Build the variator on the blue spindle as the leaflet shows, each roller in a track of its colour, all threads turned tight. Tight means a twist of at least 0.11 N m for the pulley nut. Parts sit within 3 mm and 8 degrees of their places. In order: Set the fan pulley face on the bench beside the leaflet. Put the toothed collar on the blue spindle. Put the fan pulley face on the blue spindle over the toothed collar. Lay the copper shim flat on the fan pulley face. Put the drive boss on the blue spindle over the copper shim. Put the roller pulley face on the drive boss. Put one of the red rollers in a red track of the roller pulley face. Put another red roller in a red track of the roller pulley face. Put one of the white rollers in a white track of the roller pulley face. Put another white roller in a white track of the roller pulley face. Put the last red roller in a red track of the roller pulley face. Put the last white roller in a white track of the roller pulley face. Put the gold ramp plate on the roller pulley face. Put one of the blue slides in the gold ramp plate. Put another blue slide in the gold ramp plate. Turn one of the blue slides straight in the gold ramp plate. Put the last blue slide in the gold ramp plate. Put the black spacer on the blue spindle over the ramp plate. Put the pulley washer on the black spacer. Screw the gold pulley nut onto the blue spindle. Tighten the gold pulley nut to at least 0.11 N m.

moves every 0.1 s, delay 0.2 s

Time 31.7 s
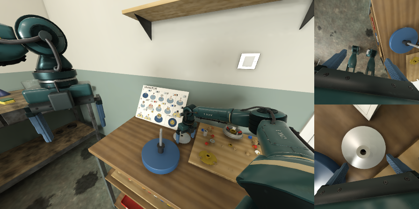C524 R545626384500600501590500545110e592550328 L448545309500600501586499552110e403504249 E470525

R497500506
R498500504
hold
hold
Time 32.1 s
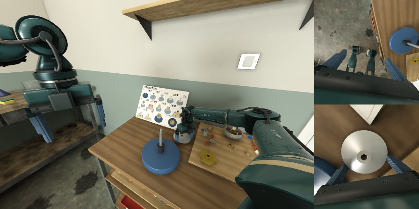C524 R544626386500600500590500545110e590551329 L448546309500600501586499552110e403504249 E470525

hold
R501500500500500500493
hold
R500500500500501500496
R500500500500501500504
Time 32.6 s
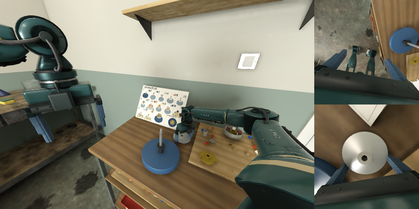C524 R544626387500600501589500545110e589551329 L448546309500600501586499552110e403504249 E470525

R500498500500500500500
R500494499
R500492499
hold
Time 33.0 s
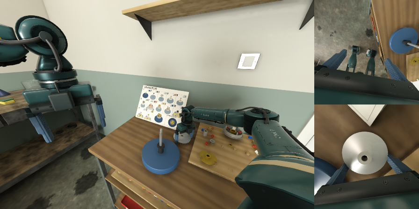C524 R544626387500600500590500544109e589551329 L448546309500600501586499552110e403504249 E470525

hold
hold
R499486498
R497473494
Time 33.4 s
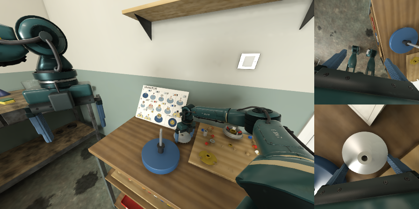C524 R544625386500600500590500544109e590550329 L448546309500600501586499552110e403504249 E470525

R492460487
R488456479499500500500
R486453475
R486452474
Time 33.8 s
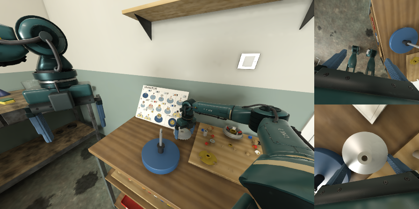C524 R542613383500600501590500544109e592548327 L448546309500600501586499552110e403504249 E470525

R485452474
R486452474499499500500e503488497
R486453475e500485499
R487456476
